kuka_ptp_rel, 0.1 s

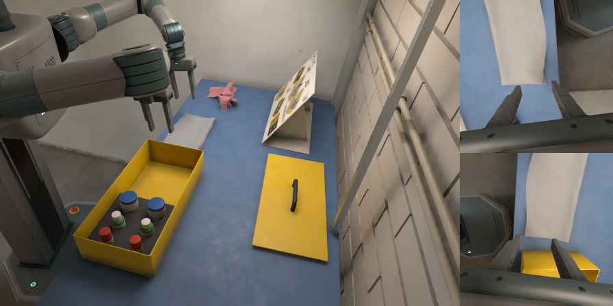R joints 105 0 -104 115 -89 76 37, 440 92 106, 15 -4 -99, 96 -23 16, 66. L joints 105 68 -108 130 84 -77 -38, 489 339 106, 16 -4 -99, -97 18 -16, 66. Torso joints 648. Base. Camera 683 -831 765, 1 78 -63, 100 4 6

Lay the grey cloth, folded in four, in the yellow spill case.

R: PTP_REL {A1 -0.33, A2 0.33, A3 0.15, A4 -2.25, A5 1.25, A6 0.17, A7 0.82}
R: GRIP(66.4)
L: PTP_REL {A1 0.06, A2 -0.33, A3 0.30, A4 0.29, A5 0.57, A6 -0.44, A7 3.93}
